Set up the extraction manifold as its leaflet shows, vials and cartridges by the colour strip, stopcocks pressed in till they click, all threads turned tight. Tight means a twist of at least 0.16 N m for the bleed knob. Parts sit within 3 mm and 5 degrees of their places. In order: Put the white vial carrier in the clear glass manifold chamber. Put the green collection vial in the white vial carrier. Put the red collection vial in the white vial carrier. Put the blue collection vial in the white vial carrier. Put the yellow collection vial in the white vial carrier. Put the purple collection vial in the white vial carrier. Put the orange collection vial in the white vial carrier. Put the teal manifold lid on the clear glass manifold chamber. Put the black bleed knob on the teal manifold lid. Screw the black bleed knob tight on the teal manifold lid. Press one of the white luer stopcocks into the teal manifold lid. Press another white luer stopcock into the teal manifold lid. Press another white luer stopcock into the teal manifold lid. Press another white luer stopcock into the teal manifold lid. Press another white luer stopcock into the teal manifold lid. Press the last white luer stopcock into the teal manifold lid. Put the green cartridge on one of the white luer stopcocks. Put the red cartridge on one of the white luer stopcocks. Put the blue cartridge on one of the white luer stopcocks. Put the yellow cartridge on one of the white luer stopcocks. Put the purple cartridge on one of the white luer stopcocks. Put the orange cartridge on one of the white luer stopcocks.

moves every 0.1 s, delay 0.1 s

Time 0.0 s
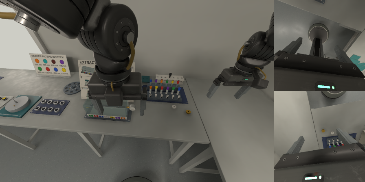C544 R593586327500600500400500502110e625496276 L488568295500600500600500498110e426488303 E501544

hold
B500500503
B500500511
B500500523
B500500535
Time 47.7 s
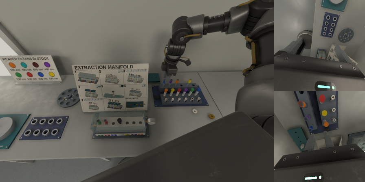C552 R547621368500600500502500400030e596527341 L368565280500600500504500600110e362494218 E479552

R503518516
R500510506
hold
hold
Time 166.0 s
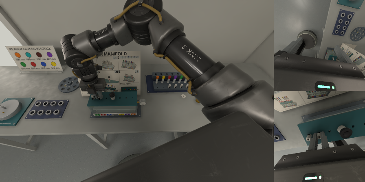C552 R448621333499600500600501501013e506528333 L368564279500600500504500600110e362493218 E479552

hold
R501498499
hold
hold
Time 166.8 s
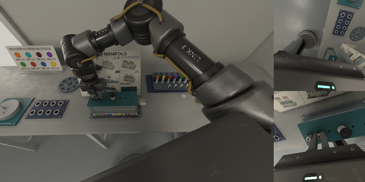C552 R448622333499600500600500501017e506528334 L368564280500600500504500600110e362493218 E479552

hold
R500498500
R500486500
R502472500500500500504
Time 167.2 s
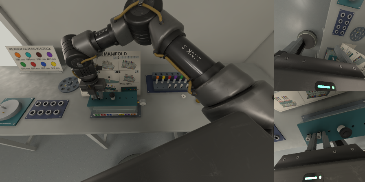C552 R448621332499600500600501501019e506528334 L368564279500600500504500600110e362493218 E479552

R512461504
R525460509e528468505
R541475516
R553493521
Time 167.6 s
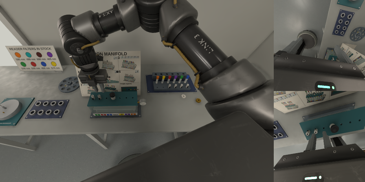C552 R454607335499600501600501501023e512519334 L368564280500600500504500600110e363493219 E479552

R558506523
R559510524
R558510522e552502517
R558510522500500499500e552501513
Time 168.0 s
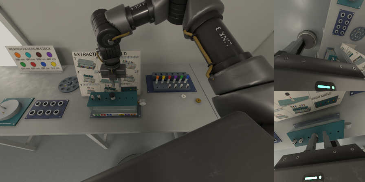C552 R476609343499600500600501501023e532517342 L368564279500600500504500600110e362493218 E479552

R557509521
R558510522
R558510523
R558510523
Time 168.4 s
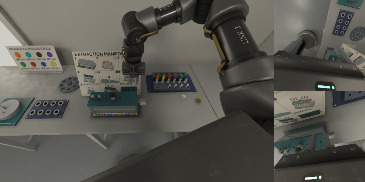C552 R499613352499600500600501501023e553518347 L368564280500600500504500600110e362493218 E479552

R558510522e551506499
R558510522e550505496
R557510522e548507494
R557510522e546508492
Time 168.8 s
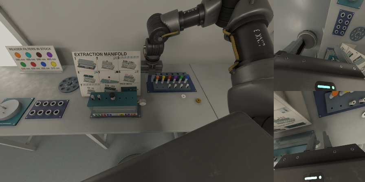C552 R522617360499600500600501501023e574521347 L368564280500600500504500600110e362493218 E479552

R557509522
R557510522e542515490
R556513522e541521490
R554519521
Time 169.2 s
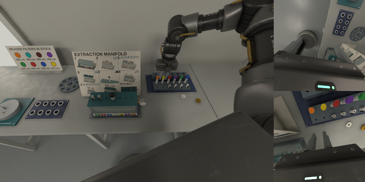C552 R544621369500600500600500501023e592525343 L368564280500600500504500600110e362493218 E479552

R542532516
R529544511e513532500
R515543506e505531503
R505533503e499523504
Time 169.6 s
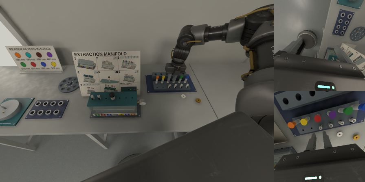C552 R559634375500600500600500501023e602535341 L368564280500600500504500600110e362493218 E479552

R500517500e497512503
R499507499
hold
hold
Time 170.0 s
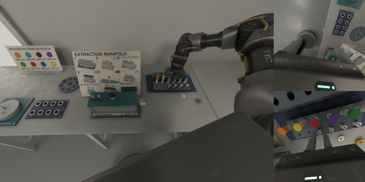C552 R560641375500600500600500501023e602542342 L368564280500600500504500600110e362493218 E479552

hold
R500506500
R500513500
R500518500
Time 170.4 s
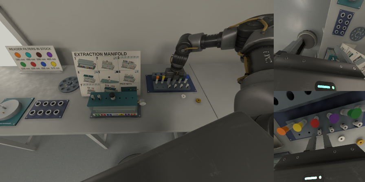C552 R560642375500600500600500501023e602542342 L368564280500600500504500600110e362493218 E479552

R500517501500499500500
R500511500
hold
hold
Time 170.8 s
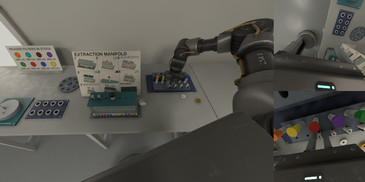C552 R560648375500600500600500502023e601546343 L368564279500600500504500600110e362493218 E479552

R500500499500500500477
hold
hold
hold
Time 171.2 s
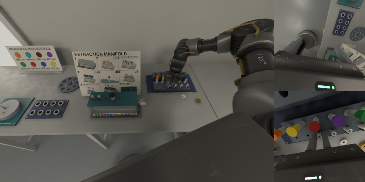C552 R560648375500600500600500502014e601546343 L368564280500600500504500600110e362493218 E479552

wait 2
R500498500
R500490500
R500479500
R500461500
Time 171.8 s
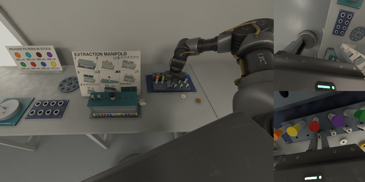C552 R560647375500600500600500502013e601545343 L368564280500600500504500600110e362493218 E479552

R500447500
R499439499e504466492
R496439498
R485445494
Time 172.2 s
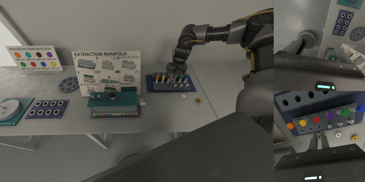C552 R560628375500600500600500502013e604536340 L368564280500600500504500600110e362493218 E479552

R472452489e484468499
R458468482e472469504
R448481478e465476508
R444490476e462485511
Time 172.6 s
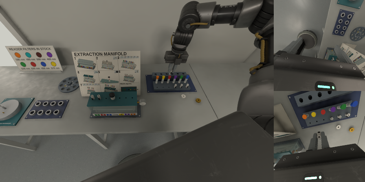C552 R550609371500600500600500502013e599523339 L368564280500600500504500600110e362493218 E479552

R443492476
R444494476
R443494476
R442493476
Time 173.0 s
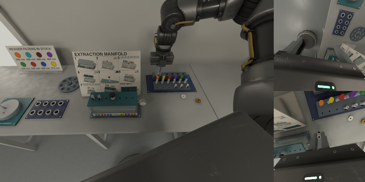C552 R528606362500600500600500502013e583518343 L368564280500600500504500600110e362493218 E479552

R442492476e449491504
R443493476e447491501
R443493476e446492498
R443493475e445488493
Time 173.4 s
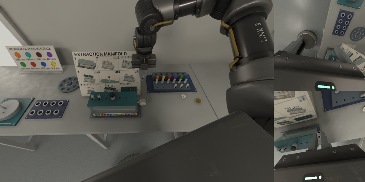C552 R506603353500600500600500502013e563515345 L368564280500600500504500600110e362493218 E479552

R443492476e443486488
R443492476e444488485
R443493476e446494485
R442495476e446499483
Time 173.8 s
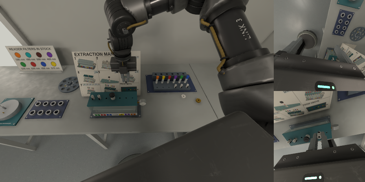C552 R483600343501600500600499502013e541510342 L368564280500600500504500600110e362493218 E479552

R445500477e447504482
R455518480e454516488
R466534485e463525494
R482540493
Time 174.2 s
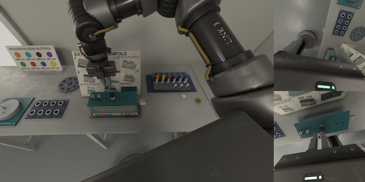C552 R462601335500600500600500502013e521511336 L368564280500600500504500600110e363493218 E479552

R494532498
R501518500
hold
hold
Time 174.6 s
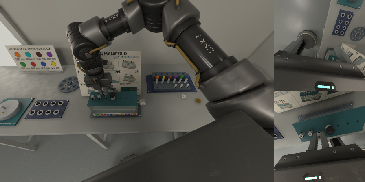C552 R457614332500600500600500502013e514520336 L368564279500600500504500600110e362493218 E479552

hold
hold
R500500501
R500501501
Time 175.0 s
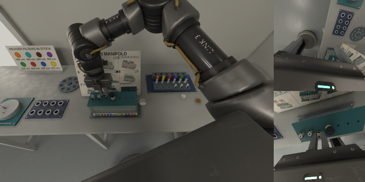C552 R457614332500600500600500502013e514520336 L368564280500600500504500600110e362493218 E479552

R500504500
R500509499
R500511499
R500511499
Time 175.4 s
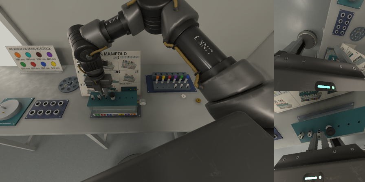C552 R457615333500600500600500502013e514522336 L368564280500600500504500600110e362493218 E479552

R500511500
R500511500
R501512500
R501511500
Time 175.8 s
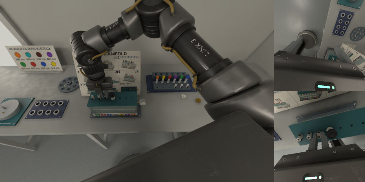C552 R457620332500600500600500502013e513525337 L368564280500600500504500600110e362493218 E479552

R500511500
R500514500
R500515500500500500500
R500513500
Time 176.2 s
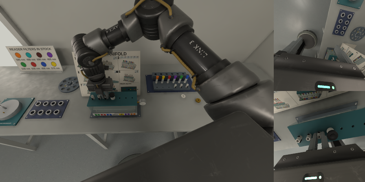C552 R456621333500600501600500502013e512526338 L368564280500600500504500600110e362493219 E479552

R500506500
R500499500
R500498500
hold
